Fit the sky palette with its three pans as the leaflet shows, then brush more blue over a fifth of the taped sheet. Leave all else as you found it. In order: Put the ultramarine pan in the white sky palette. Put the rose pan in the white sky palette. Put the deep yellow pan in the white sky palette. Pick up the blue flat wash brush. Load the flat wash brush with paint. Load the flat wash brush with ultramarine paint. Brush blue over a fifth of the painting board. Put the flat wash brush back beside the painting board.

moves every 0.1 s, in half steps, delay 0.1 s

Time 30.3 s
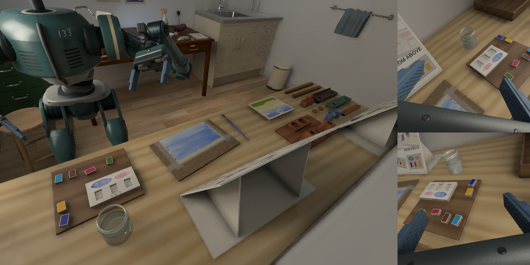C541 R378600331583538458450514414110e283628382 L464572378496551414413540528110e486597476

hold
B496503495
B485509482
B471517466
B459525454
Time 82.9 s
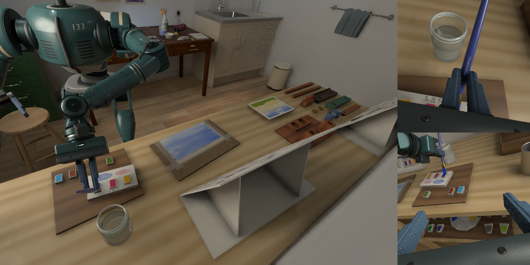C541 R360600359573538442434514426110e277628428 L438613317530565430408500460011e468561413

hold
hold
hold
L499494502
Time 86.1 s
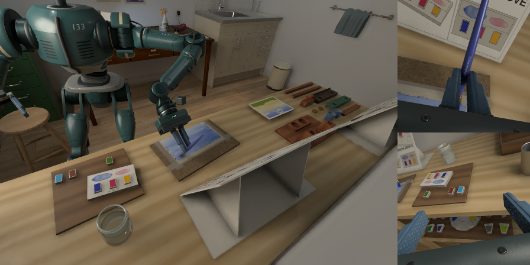C541 R360600359573538442434514426110e277628428 L497616361552558437423500437011e500562461

L461506548
L463506547
L461506548
L461506548e504500515
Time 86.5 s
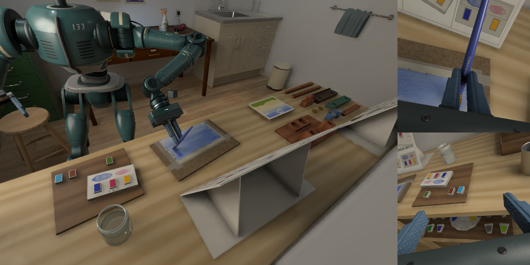C541 R360600359573538442434514426110e277628428 L489616371552558437423500437011e501563465

L464506545e503500512
L477506529e502498508
hold
hold
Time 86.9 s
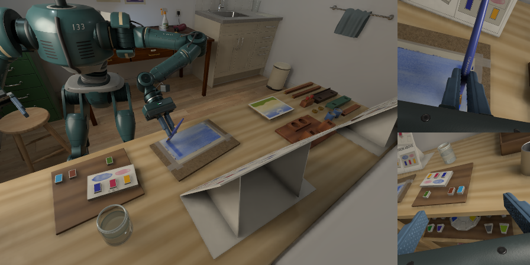C541 R360600359573538442434514426110e277628428 L483616378552558437423500437011e501563467

hold
L499498502
L505494497
L535492470
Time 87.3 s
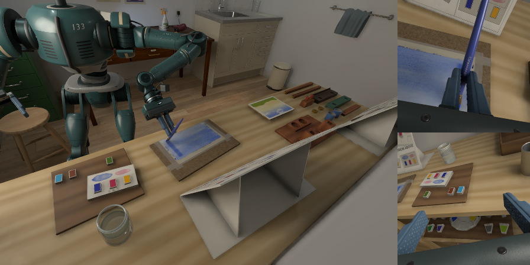C541 R360600359573538442434514426110e277628428 L483616378551559437423500437011e501563468

L569492438
L587498423
L582502427
L554508455
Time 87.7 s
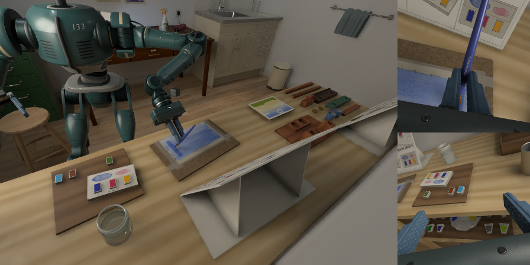C541 R360600359573538442434514426110e277628428 L497616365551559438423500436011e501562464

L517514487e497498490
Re499502498 L486512518e502498506
L468508535e502498516
L463510547
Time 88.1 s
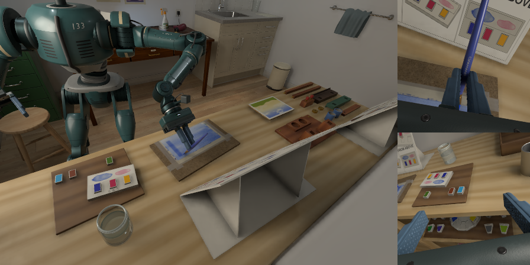C541 R360600359573538442434514426110e277628428 L500616363552558437423500437011e501562464

L459510550
L459510550
L459510550
L461510550
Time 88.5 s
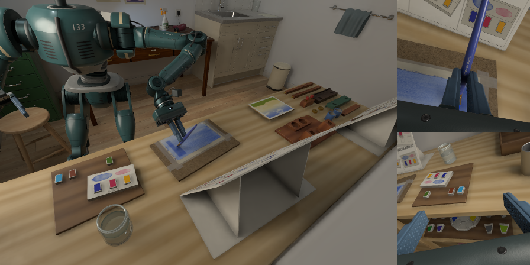C541 R360600359573538442434514426110e277628428 L492616373552558437423500437011e502563469

L463508547
L475502531
L494496510
L534492472
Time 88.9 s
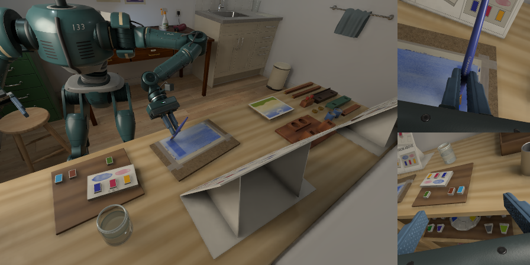C541 R360600359573538442434514426110e277628428 L486616380551559437423500437011e502563472

L569492440
L585498424e495488472
L582504427
L554508453
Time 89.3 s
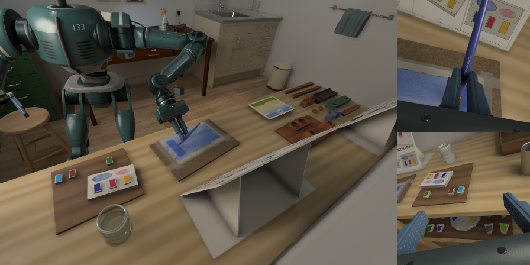C541 R360600359573538442434514426110e277628428 L500616368551559438423500436011e501562467

L517514487
L486510518
L469508537
L463510547
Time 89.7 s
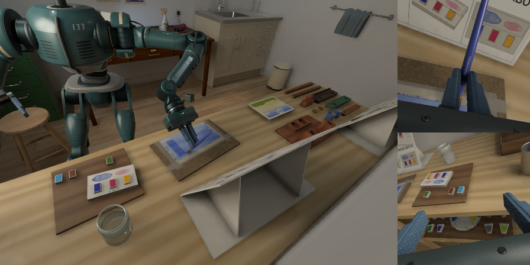C541 R360600359573538442434514426110e277628428 L503616366552558437423500437011e502563468

L459510550
L459510550
L459510550
L459510550
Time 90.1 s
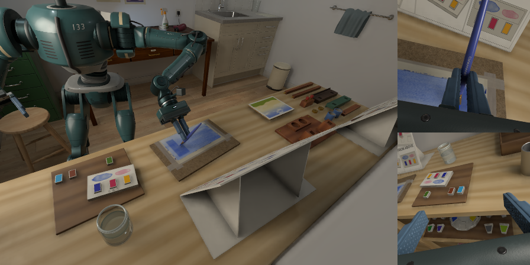C541 R360600359573538443434514426110e277628428 L495616375552558437423500437011e502564474

L463510547
L475510531
L490510515
hold
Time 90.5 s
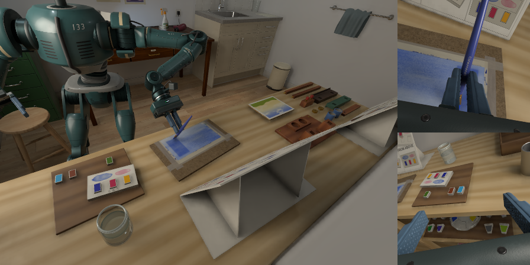C541 R360600359573538442434514426110e277628428 L490617382552558437423500437011e502564477

hold
L497500505502500499500
L504494499500500500500
L534492470
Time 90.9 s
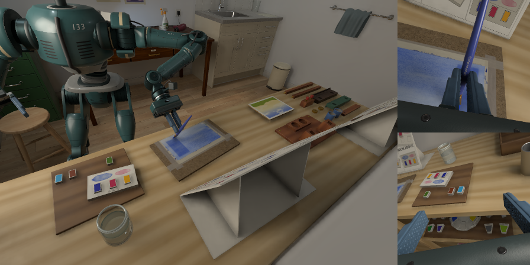C541 R360600359573538442434514426110e277628428 L489616383552558437423500437011e502564477

L569492440
Re502500499 L585498424e500488467
L584502426e498488461
L552508455
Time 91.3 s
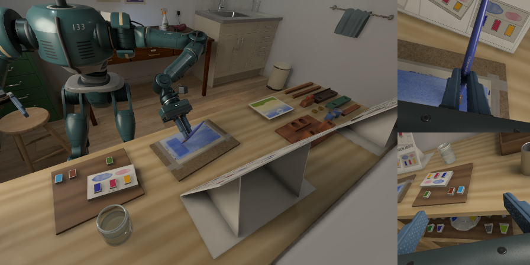C541 R360600359573538442434514426110e277628428 L503616370552558437423500437011e502562471

L517514487
L486510518
L469508537
L461510548
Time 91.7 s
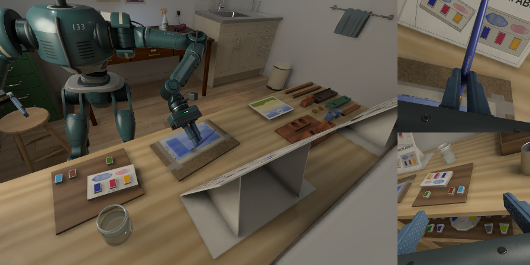C541 R360600359573538442434514426110e277628428 L506616368552557436423500437011e502563472

L461510550
L461510550
L459510550
L459510550
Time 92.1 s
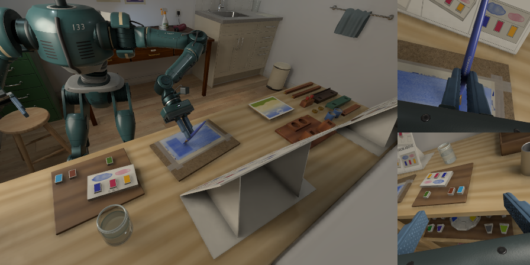C541 R360600359573538442434514426110e277628428 L499616378552556436423500437011e502564478

L463508547
L473502532
L494496510
L534492472
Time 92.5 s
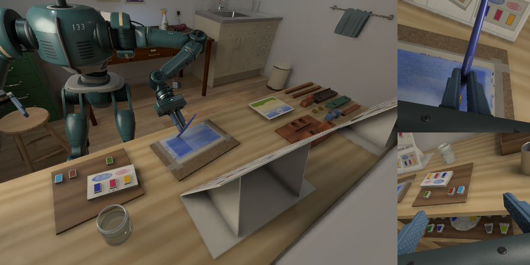C541 R360600359573538442434514426110e277628428 L492616385552558437423500437011e502564482

L569492440
L585498424e503490458
L582504427e501490456
L552508455e501496471
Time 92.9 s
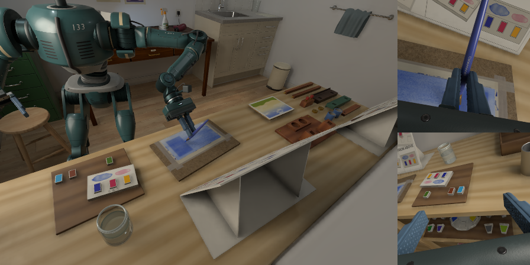C541 R360600359573538442434514426110e277628428 L507616373552558437423500436011e502563475

L517514487e501502487
L486510518
L469508537
L461510548
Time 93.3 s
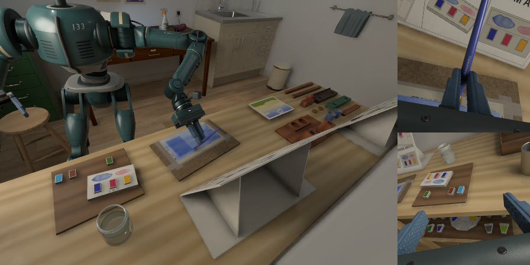C541 R360600359573538442434514426110e277628428 L509617371552557436423500437011e502563476

L461510550
L461510550
L459510550
L459510550
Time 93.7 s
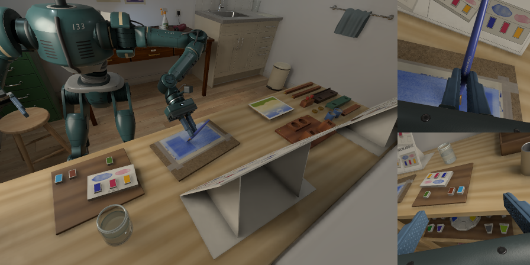C541 R360600359573538442434514426110e277628428 L502616380552556436423500437011e502564482

L461510548
L475510531
L490510515
hold
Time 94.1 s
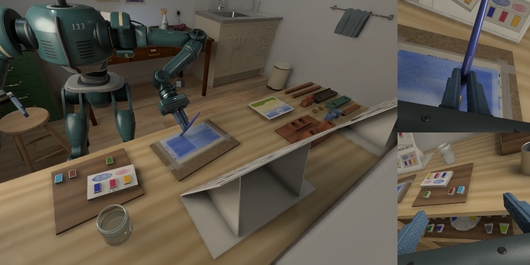C541 R360600359573538442434514426110e277628428 L496617387552557436423500437011e502565486

L497508505
L497506505
L497494505
L502480506504500501500
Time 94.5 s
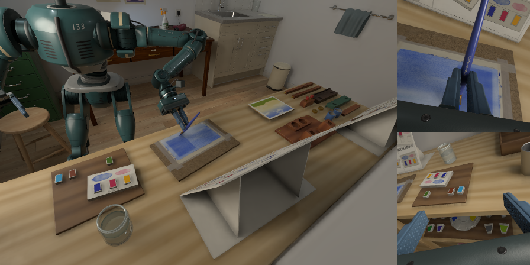C541 R360600359573538442434514426110e277628428 L496617388552557436423500437011e502564486

L517464510510502506500
L538460517516504512500
L560470532524504519500
L575486542527506522500
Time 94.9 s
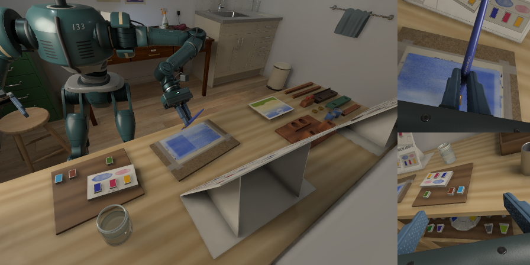C541 R360600359573538442434514426110e277628428 L501610390547566441421500438011e500564495

L581500547529506523500e487508539
L581508549531506523500e493510520
L582516551533508522500
L580520553533508522500
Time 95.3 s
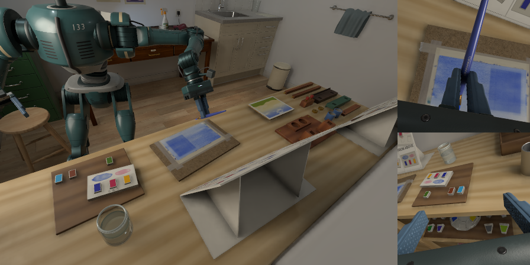C541 R360600359573538442434514426110e277628428 L518610400532584456419500442011e499565500

L578526554533506522500
L579530556533506522500
L576538554532506520500
L573546555534508520500
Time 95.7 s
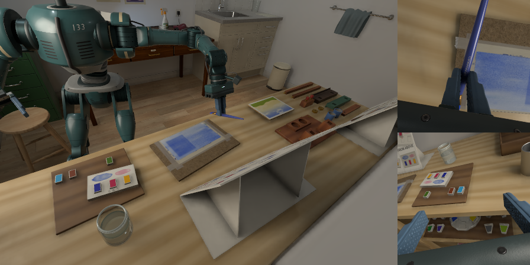C541 R360600359573538442434514426110e277628428 L535616412515596476416499446011e500564494

L557558545534508520500
L542562532534506518500
L525558518529506515500
Re500498500 L511548510523504510500e500498432
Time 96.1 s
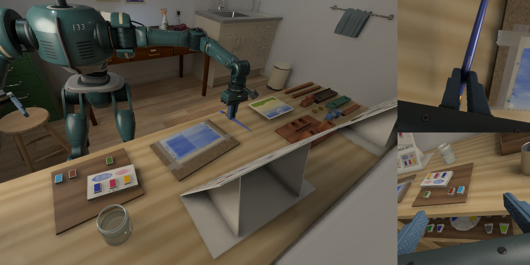C541 R360600359573538442434514426110e277628428 L546628420500600500413499450011e502563479

L503532503514502505500
L500516500
L501508502
hold
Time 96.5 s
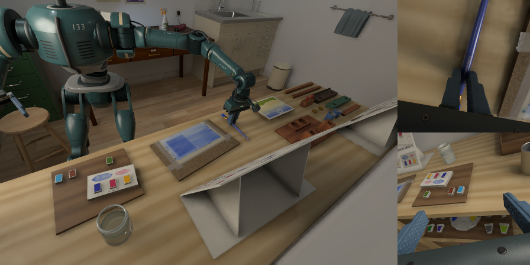C541 R360600359573538442434514426110e277628428 L546634421496600508413500451011e502563473

hold
hold
L500502500501500502519
hold
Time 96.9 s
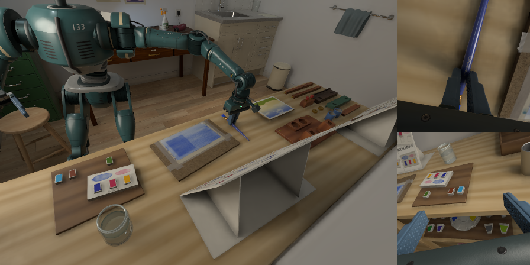C541 R360600359573538442434514426110e277628428 L547634421496600508413500451011e502563473

L500500500500500500500
hold
hold
hold
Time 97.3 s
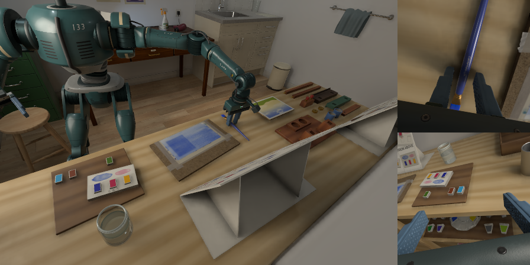C541 R360600359573538442434514426110e277628428 L547634421496600508413500451030e502563473

L500490500
L500472500
L498456501496498499500
L498448499490492494500
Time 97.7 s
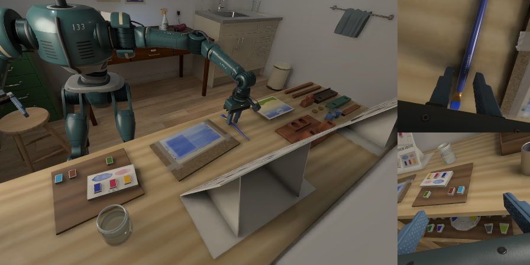C541 R360600359573538442434514426110e277628428 L547630421496600507413500451030e502562475

L496442501485484490500
L492438502479480485500
L487436506475478484540
L481436505475478482540
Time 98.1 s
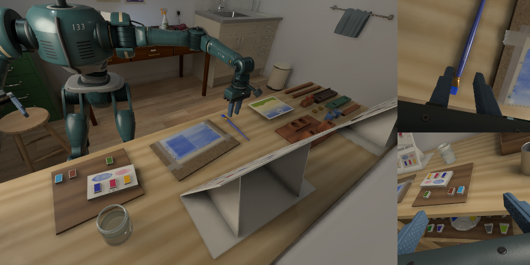C541 R360600359573538442434514426110e277628428 L545618421504600495419501442030e501563489

L477438508476478481540
L473444509478478481540
L473452509481480482540
L477462508483484484540
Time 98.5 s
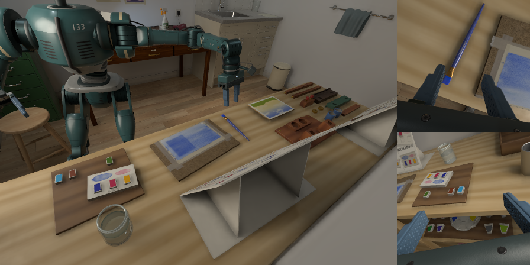C541 R360600359573538443434514426110e277628428 L540605423520596480429500429063e498566503

L486474504489488489540
L494488502497494495534
hold
L500502500
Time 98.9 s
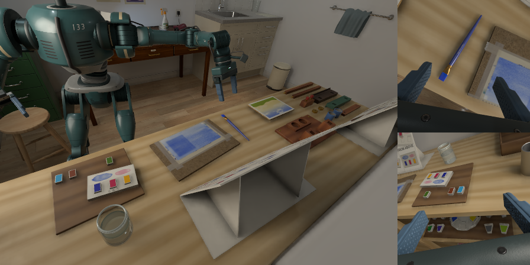C541 R360600359573538442434514426110e277628428 L538601424529593476435500424099e497567506

hold
hold
hold
hold
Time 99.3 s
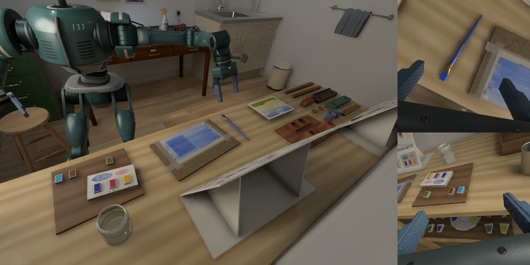C541 R360600359573538442434514426110e277628428 L538601424528593476434500425110e497567506

hold
hold
hold
hold
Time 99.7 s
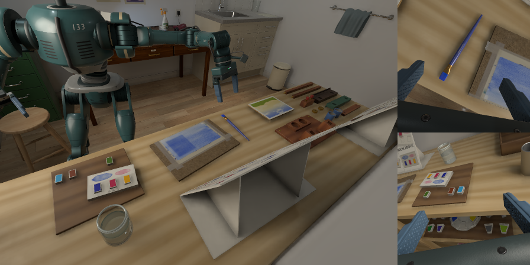C541 R360600359573538442434514426110e277628428 L538601424528593476434500425110e497567506

hold
hold
hold
hold
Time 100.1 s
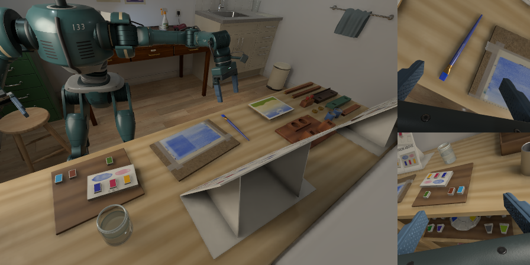C541 R360600359573538442434514426110e277628428 L538601424528593476434500425110e497567506

hold
hold
hold
